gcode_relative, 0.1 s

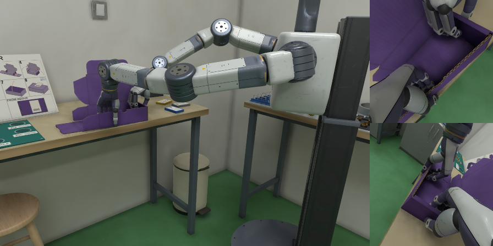R 680 55 856, 3 3 -100, 56 83 4, 4, tips 15 38 123, 22 57 124, 4 58 125, -12 62 121, -28 59 109. L 711 212 834, -25 24 -94, -70 63 34, 0, tips 16 -39 122, 20 -53 121, 5 -53 121, -13 -59 120, -28 -59 109. Camera 89 1115 1186, 32 -90 -31, -94 -34 3

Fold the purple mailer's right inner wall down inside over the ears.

T1 G91 G1 X0.2 Y0.0 Z-1.5 A-0.9 B0.8 C-0.1 S0.0
T1 M100 (ring) 0.0 -1.1 -0.2
T2 G91 G1 X0.0 Y-0.1 Z0.0 A0.0 B0.0 C0.0 S0.1
